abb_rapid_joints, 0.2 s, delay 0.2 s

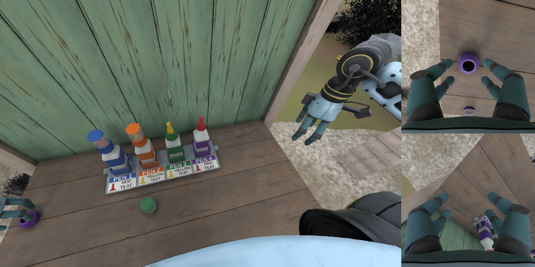R joints -34 79 49 123 -90 107 69, 344 -410 240, 0 0 -100, -73 68 0, 67, tips 19 -42 131, 19 42 131, -19 42 131, -19 -42 131. L joints 80 95 -104 94 -91 66 -81, 352 543 58, 0 0 -100, 17 -99 0, 52, tips 19 34 131, 19 -34 131, -19 -35 131, -19 34 131. Torso joints 701. Base. Camera 125 -18 614, 60 -15 -79, -24 -97 0
T_ROB_R: MoveAbsJ [-33.9,78.7,48.9,122.8,-90.0,106.8,68.5], vmax, fine, tool0;
T_ROB_R: g_MoveTo 67.4;
T_ROB_R: Set_thumb [18.6,-41.8,131.0];
T_ROB_R: Set_index [18.6,41.8,131.1];
T_ROB_R: Set_middle [-18.6,41.8,131.1];
T_ROB_R: Set_ring [-18.6,-41.9,131.0];
T_ROB_L: MoveAbsJ [79.9,94.8,-103.6,94.1,-90.7,66.2,-81.2], vmax, fine, tool0;
T_ROB_L: g_MoveTo 51.8;
T_ROB_L: Set_thumb [18.9,33.8,131.4];
T_ROB_L: Set_index [18.6,-34.1,131.0];
T_ROB_L: Set_middle [-18.6,-34.7,130.6];
T_ROB_L: Set_ring [-18.6,33.6,130.6];
Set_torso [700.6];
Set_base [0.0,0.0,0.0];

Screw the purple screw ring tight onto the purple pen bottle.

T_ROB_R: MoveAbsJ [-33.9,78.7,48.9,122.8,-90.0,106.9,68.5], vmax, fine, tool0;
T_ROB_R: g_MoveTo 68.1;
T_ROB_R: Set_thumb [18.6,-42.5,131.1];
T_ROB_R: Set_index [18.6,42.2,131.1];
T_ROB_R: Set_middle [-18.6,42.2,131.1];
T_ROB_R: Set_ring [-18.6,-42.2,131.0];
T_ROB_L: MoveAbsJ [76.0,91.1,-106.6,90.4,-89.8,59.3,-80.8], vmax, fine, tool0;
T_ROB_L: g_MoveTo 51.4;
T_ROB_L: Set_index [18.6,-33.8,131.0];
T_ROB_L: Set_middle [-18.6,-34.4,130.5];
T_ROB_L: Set_ring [-18.6,33.9,130.6];
Set_base [-0.2,0.0,0.0];
